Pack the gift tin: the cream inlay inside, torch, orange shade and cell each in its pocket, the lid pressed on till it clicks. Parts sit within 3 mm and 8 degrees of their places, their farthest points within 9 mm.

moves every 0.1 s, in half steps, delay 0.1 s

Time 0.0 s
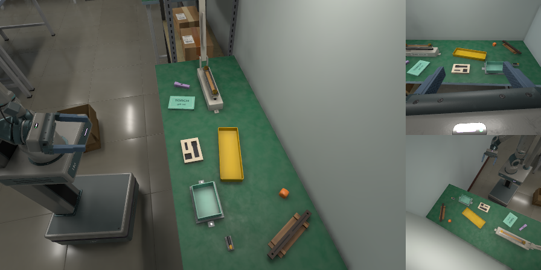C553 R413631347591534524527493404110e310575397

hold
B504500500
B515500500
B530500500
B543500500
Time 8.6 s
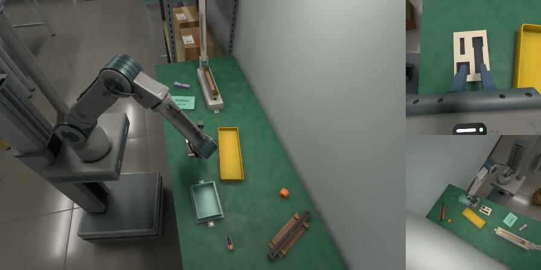C553 R495710391488580559598499521024e443601375

R495518509499502502500
R492530516
R491538520
R492538519
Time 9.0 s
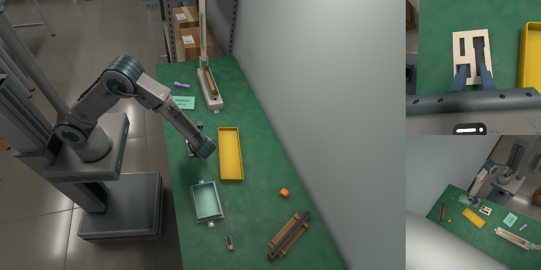C553 R493714393487580559598500520024e444602376

R494534511
R498524504
R500514500
R500508500
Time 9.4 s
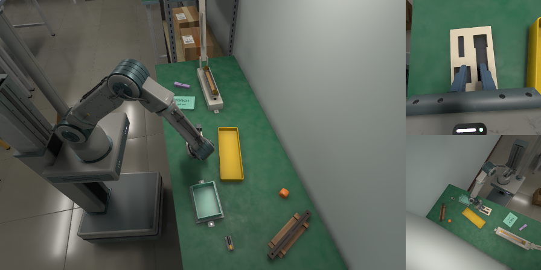C553 R493721395487580559598500520024e447605376

hold
hold
R501498498498502499484
hold
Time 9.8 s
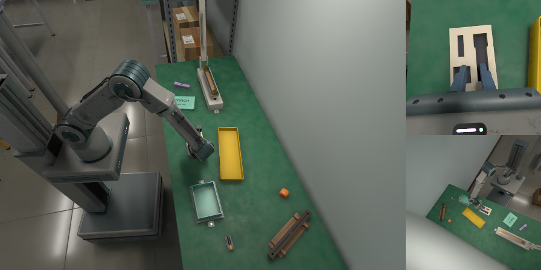C553 R492721395488580559598500520024e447605376

R500500500500500500500
hold
R500500500
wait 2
R500494500
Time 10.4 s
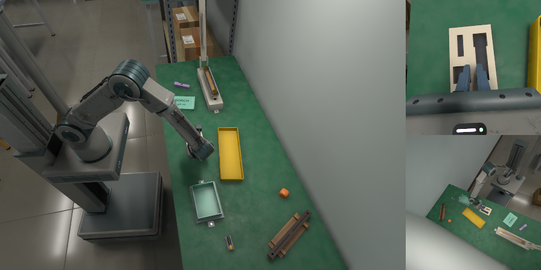C553 R493721395488580559598500520011e447605376

R501486498500504500500
R504478493500510500500
R507474488500516500500
R510474481500524500500
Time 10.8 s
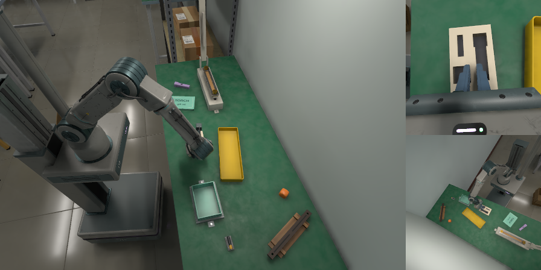C553 R493717394492580559599500513011e444602375

R512474477500532500500
R512476473500538500500
R515480472500540500500
R515482472500540500500
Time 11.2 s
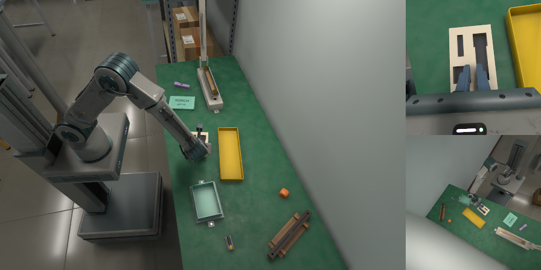C553 R496712388507580559599500487011e439597374

R515484472500538500500
R514486474501538498500
R512490473500540500500
R512490473500540500500
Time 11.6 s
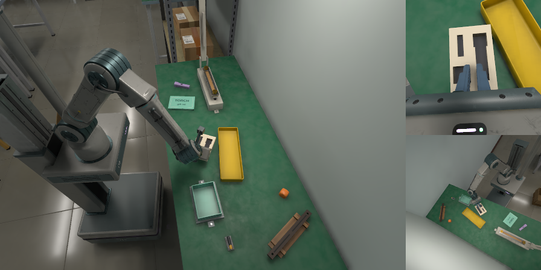C553 R499710383522580556593500463011e436595373

R512490473500540500500
R511490474500540500500
R511492474500538500500
R511494474500538500500
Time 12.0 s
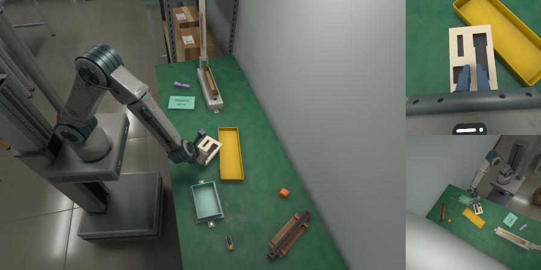C553 R501708378537580547578501438011e431591373

R511494474500540500500
R510494476500540500500
R510496478500538500500
R509496475500538500500
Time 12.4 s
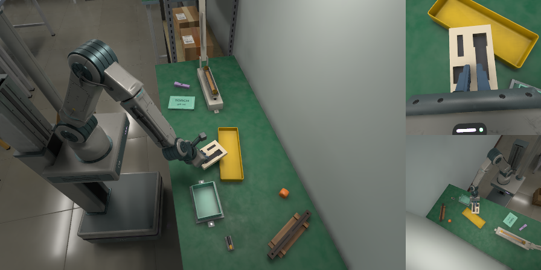C553 R504707372549580535558501418011e428589374

R509496475500540500500
R508496477498540499500
R508498477498540499500
R508498477500540500500
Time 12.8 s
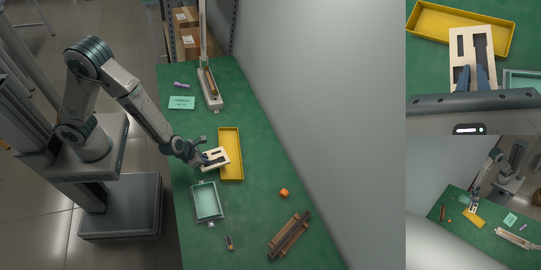C553 R506706367557580517528500404011e425587376

R508498477500538500500
R505498478500538500500
R505498478500540500500
R505498478500540500500
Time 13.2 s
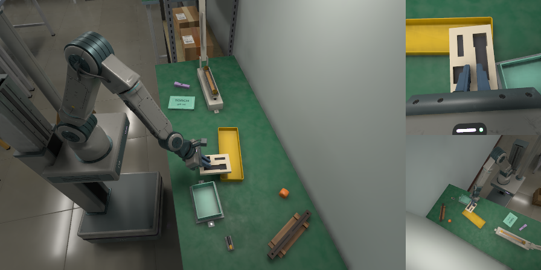C553 R507706362560580503504501400011e425586379

R505500478500540500500
R505500478500540500500
R504500480498540499500
R504500480498540499500e517516570
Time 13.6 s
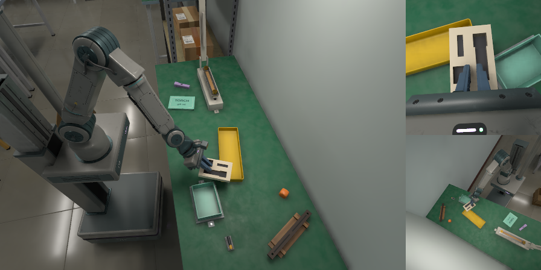C553 R508706358558580486475501403011e427587388

R504500480500540500500e518520568
R502500479500540500500e518522564
R502500479498538499500e517522557
R501502480498538499500
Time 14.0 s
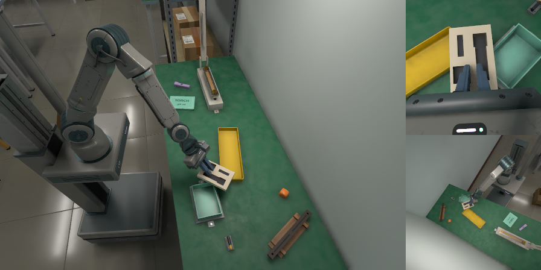C553 R508706353551580470448501414011e430591401

R501504480500540500500
R500504479500540500500e516516517
R500502479500540500500e514512503
R500502479500540500500e515512497
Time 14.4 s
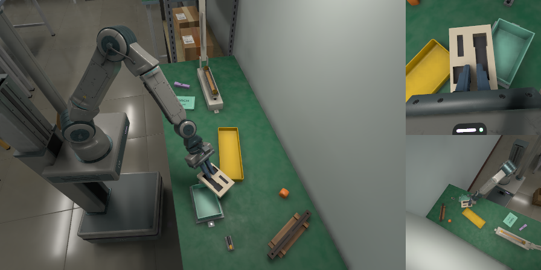C553 R508707349541580456426500432011e433595408

R500504484500540500500e516512491
R500502484500540500500e519512485
R500502484500538500500e520512484
R499504486500536500500e519512481
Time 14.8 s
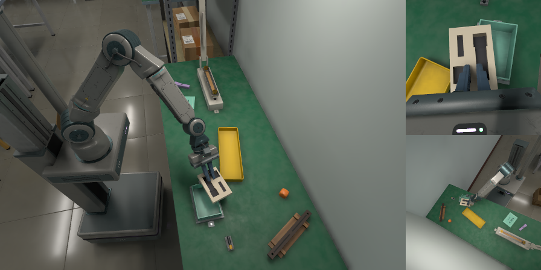C553 R508707345525580445409500460011e438598406

R498504487500534500500
R498502490500526500500
R501502494500518500500e513508489
R500502496
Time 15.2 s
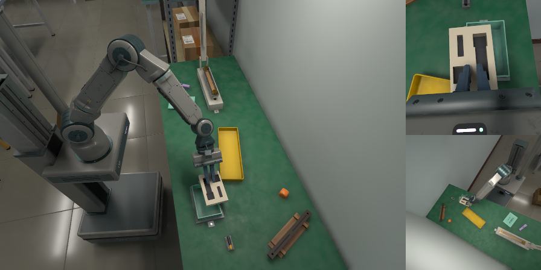C553 R508708343513580442402500478011e441600403

R500500496e502498488
R498500499500500500500e500498491
hold
hold
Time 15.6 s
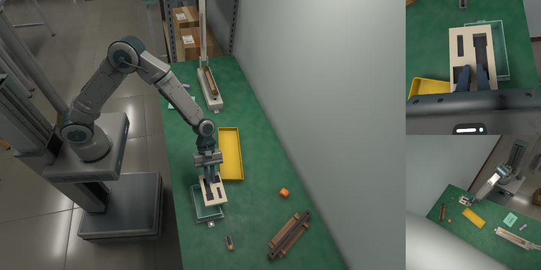C553 R508708342512580441402500480011e442600401

hold
R493502492501500498500
R485504481504500497500
R476504469505500496500
R473504465505500496500
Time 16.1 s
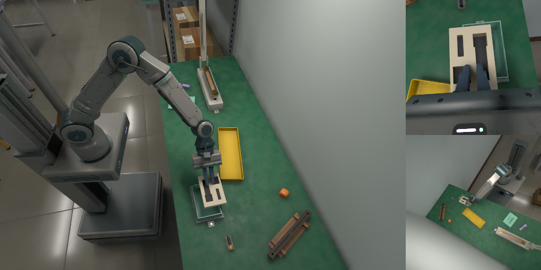C553 R506709341513581442402501480011e441599400

R478506470504500497500
R485508481
R493508492
R497508496
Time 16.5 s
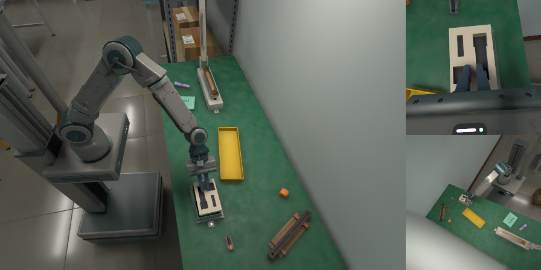C553 R502710335515582444402504480011e440598397

R499506497
R499506497
R498506499496500503500
R500510500494500506500
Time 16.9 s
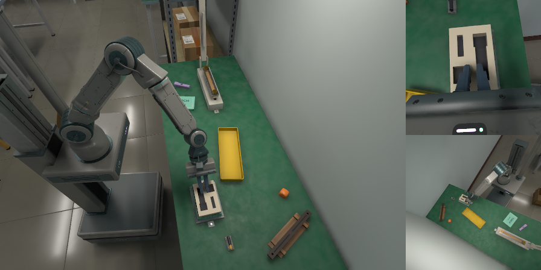C553 R501712334515582444402504480011e441599398

R502514501495500504500
R502520501496500503500
R501526503
R502530501
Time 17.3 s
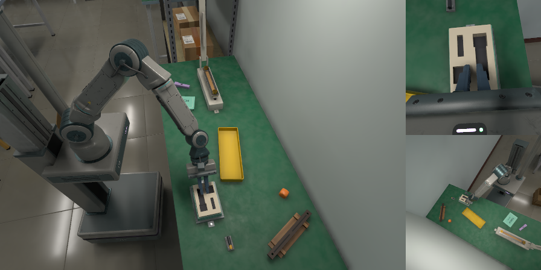C553 R502715334512580442402500480011e444602399

R500524500
R500518500
hold
R500504500
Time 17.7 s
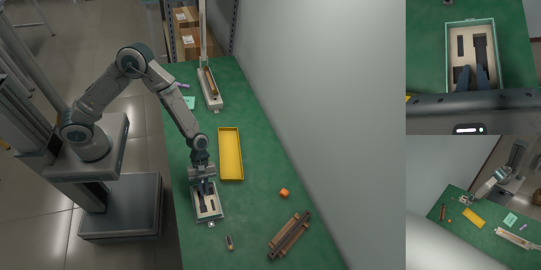C553 R502720334512580441402500480011e447606401

hold
hold
R500500500500500500510
hold
hold
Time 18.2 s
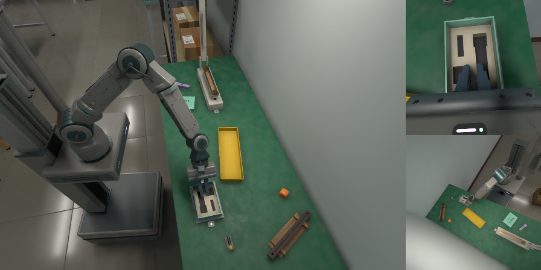C553 R502720334512580441402500480021e447606401

hold
R500498500
R500492500
R499486502
R498476508500498500500
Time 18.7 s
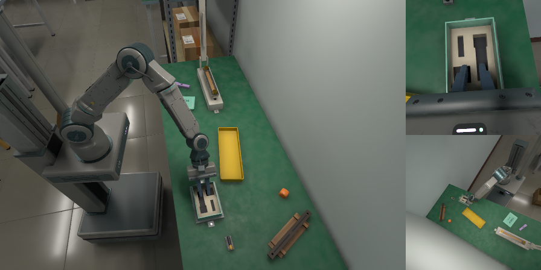C553 R502719335512580441402500480021e447605401

R497466519502496501500
R492464541504492500500
R486468560506490501517
R483476584507486504500
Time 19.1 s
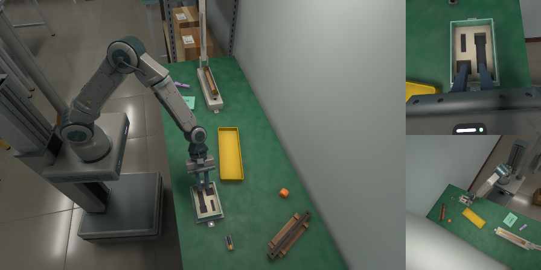C553 R500713341515581444403501476022e441600401

R480484601509482505500
R480488610510480503500
R479490611510480503500
R478492610509482505500
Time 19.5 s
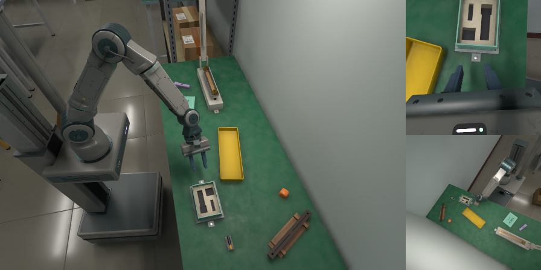C553 R497709362520585451407500463038e431592404

R478494610509482505500e462482521
R478494610509480505500e465484520
R478496610511480506500e469486515
R478496610511480506500e474490511
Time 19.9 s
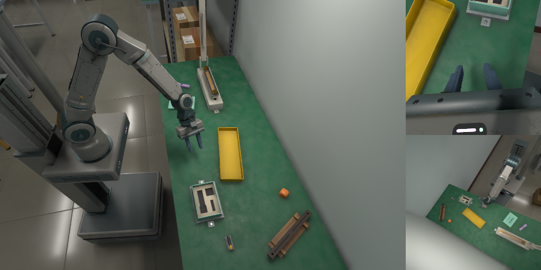C553 R492708388523589461414500449038e422587409

R478498610508480506500
R478498610508480506500
R477498612508480506500
R478500610508482506500
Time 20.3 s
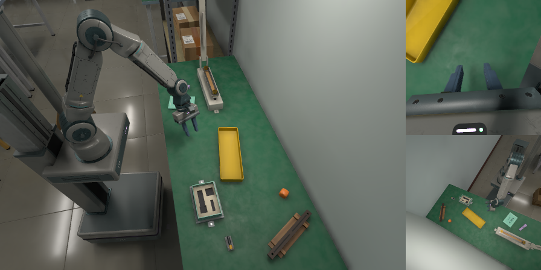C553 R487707412525592469422500437038e417586412

R477500612510482507500
R478502610509480509500
R478500610508480506500e506508514
R475502611508480506500e509510516
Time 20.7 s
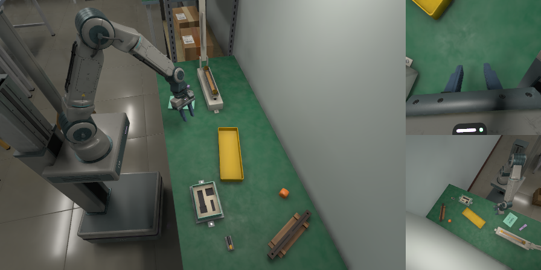C553 R482707435523595478432500427038e417587416

R476504609507480508500e517514516
R476504609507480508500e523518517
R476504609507480508500e528522515
R476504609507480508500e531526519
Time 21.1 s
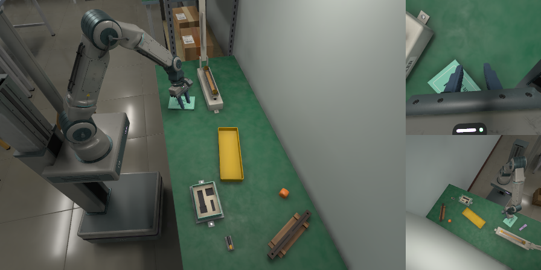C553 R478708456521597485442500419038e420590419

R476506609504480509500e529532527
R475508611504480509500e534538530
R475508611504480509500e534540534
R477508608506482510500e529544538
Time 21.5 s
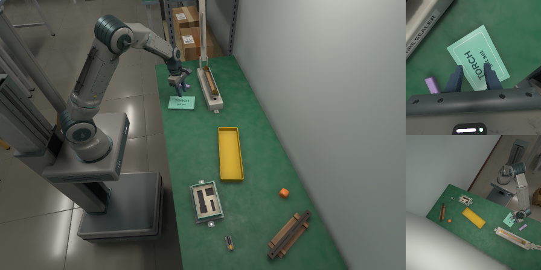C553 R472709482516598491456499410038e428598426

R474510608506482510500e534550538
R475512602505482507500e531554539
R480512589503484506500
R484510568503486506500
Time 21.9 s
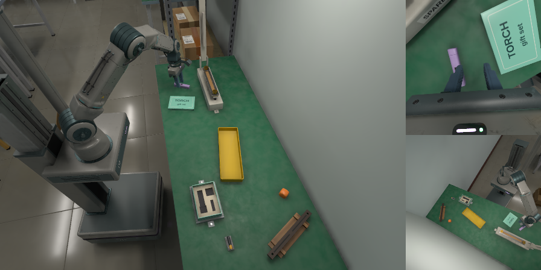C553 R468711501511599496466500406038e433606432

R487506550503490504500
R494502524
R496500512
R499500502
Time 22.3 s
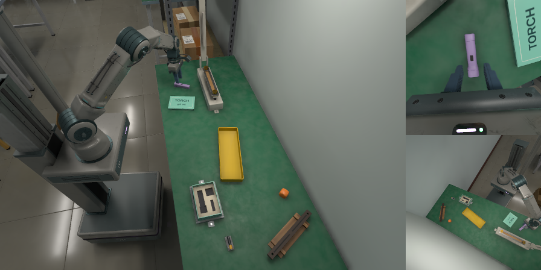C553 R466712510509600497472500404038e435613438

hold
hold
hold
R508504498
R515510497501498503500
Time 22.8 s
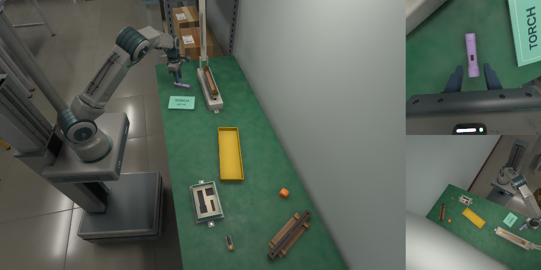C553 R466712510509600497472500404038e435613438

R523520494
R526526494
R518530496
R510530498
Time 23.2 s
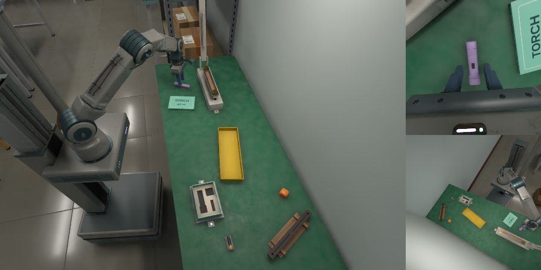C553 R470717509508600498472500404038e438617438

R504522500
R501514498
hold
hold
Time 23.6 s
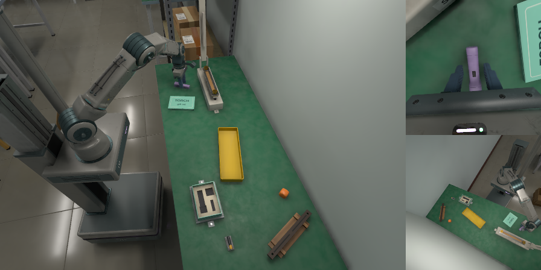C553 R471721509508600498473500404038e439619439

R500500500
R500500500500500500478
hold
hold
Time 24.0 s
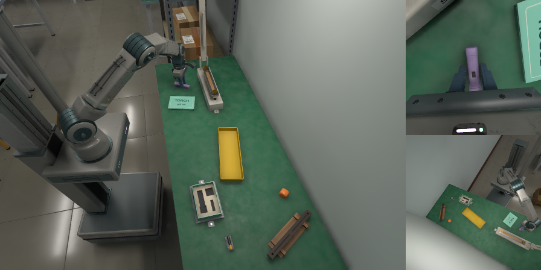C553 R471721509508600498473500404020e439619439

hold
hold
R500500500500500500496
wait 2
R500494496
R500486491500498500500
R504478475500492500500
R508474455500484500500
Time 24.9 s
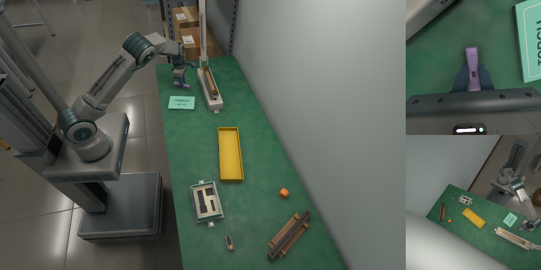C553 R471720508508600498473500404020e439618438

R513470428500476500500
R515470408500472500500
R517474396500468500500
R519478392500466500500
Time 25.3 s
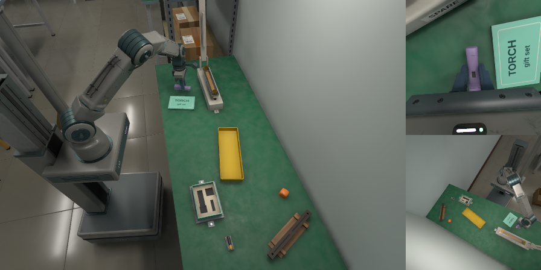C553 R474714492509600500491500400020e440606422

R518482390499464502500
R518482390497464501500
R518484390498464499500
R517486391500464500500
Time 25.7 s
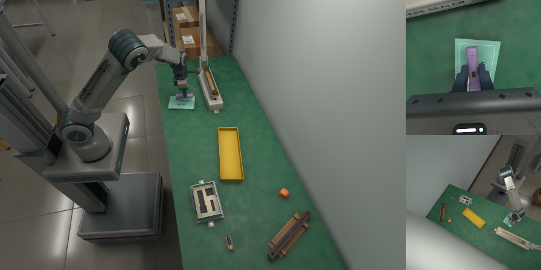C553 R478710469509600501518500402020e439598403

R518488390500466500500
R518488390500466500500
R518490390500464500500
R518492390499464502500
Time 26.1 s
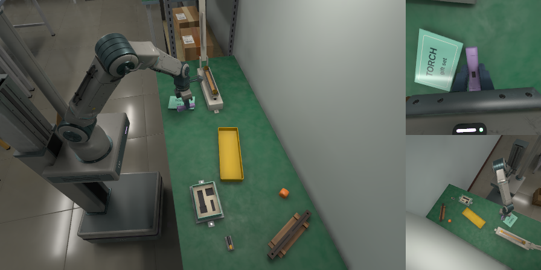C553 R481707446509600504542500409020e435593385

R518492390500464500500
R518494390500464500500
R518494390500464500500
R518496390500464500500
